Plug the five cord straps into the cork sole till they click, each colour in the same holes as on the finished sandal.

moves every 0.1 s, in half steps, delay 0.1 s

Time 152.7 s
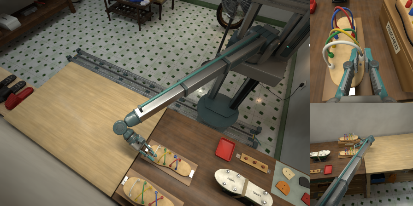C557 R494716306571549449442499418011e475684348

R500510500502500501500
hold
hold
hold
R499508502499500497500
R499516504
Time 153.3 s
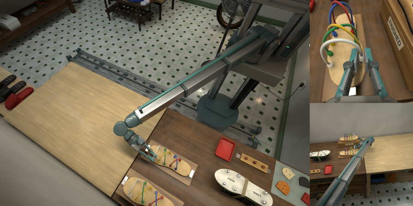C557 R494717306571550450442500418011e475685348

R499520504
R499520502
R499522502
R500526500
R498534499500500500500
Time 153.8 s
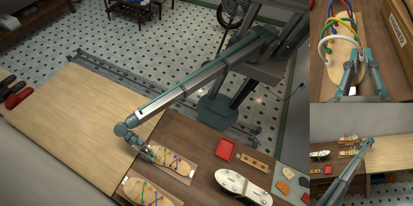C557 R494721306571549450442500418011e475690348

R498540499
R498538499
hold
hold
R498514499
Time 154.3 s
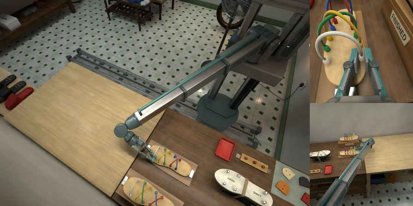C557 R494723306572547449443500418012e474693348

R498500499
R498498499
R498496499
hold
hold
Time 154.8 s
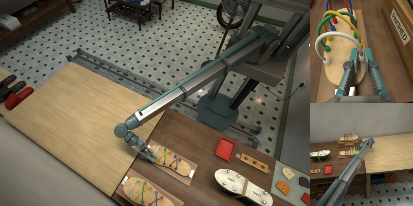C557 R494723306572549450443500418011e475691348

R498498499500502500510
R498500499
hold
R497500503
R476488519
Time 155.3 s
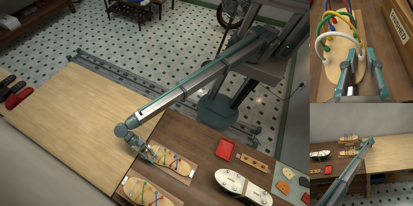C557 R494723306571549449442500419022e475691348

R449472538
R422456558501500503500
R415444570504498506540
R435422580511498517540
R465400585518500526540
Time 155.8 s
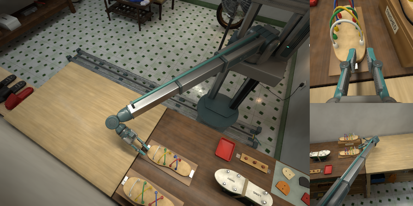C557 R480713318570552451442500418022e463681358

R492392583522500532540
R503402572522500532540
R504436546516500521540
R502470522508500512540
R500492506503500503528
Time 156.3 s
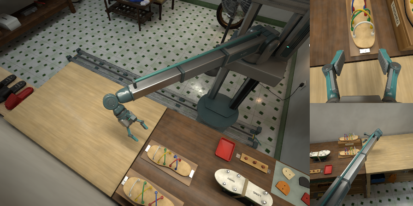C557 R479696332558570459442500418082e469656366

hold
hold
hold
hold
hold
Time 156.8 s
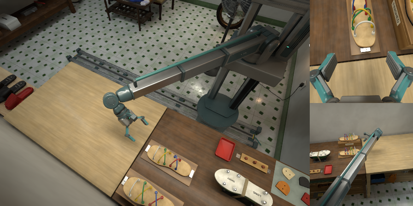C557 R479696332558571459442500418096e469655366

hold
hold
hold
hold
hold
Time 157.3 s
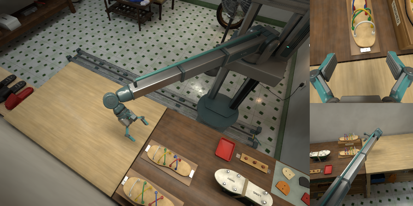C557 R479696332558571459442500418096e469655366

done
